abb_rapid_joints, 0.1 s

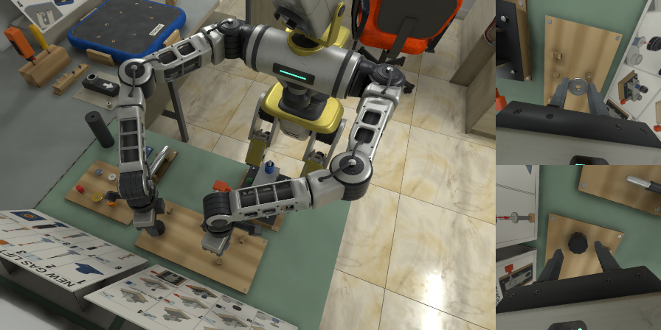R joints 90 31 -108 68 -83 74 -86, 552 -211 822, 0 0 -100, -85 -53 0, 60. L joints 88 5 -98 60 -88 82 -32, 528 4 853, 0 0 -100, 100 5 0, 35. Torso joints 359. Base. Camera 766 188 1665, -51 -25 -83, -45 89 1
T_ROB_R: MoveAbsJ [90.3,30.8,-107.6,67.9,-82.9,73.9,-86.1], vmax, fine, tool0;
T_ROB_R: g_MoveTo 59.7;
T_ROB_L: MoveAbsJ [88.2,4.7,-98.1,59.9,-87.5,81.8,-32.0], vmax, fine, tool0;
T_ROB_L: g_MoveTo 34.8;
Set_torso [359.1];
Set_base [0.0,0.0,0.0];

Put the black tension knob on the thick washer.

T_ROB_L: MoveAbsJ [92.2,10.4,-96.6,76.1,-86.2,84.8,-30.8], vmax, fine, tool0;
T_ROB_L: g_MoveTo 0.2;
Set_base [0.0,0.2,0.0];
